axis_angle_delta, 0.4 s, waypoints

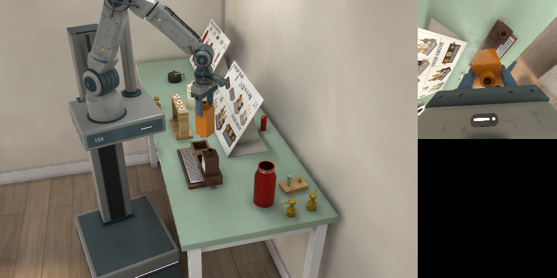R 342 323 276, 0 1 -100, 47 -88 -1, 56. Base. Camera 1643 -283 1077, -76 36 -55, 44 90 -1

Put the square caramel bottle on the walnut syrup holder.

position: -7.0 1.2 -3.3; rotation: 0.01 0.00 1.00 26.2; gripper: 4.6
base: 0.0 0.0 0.0
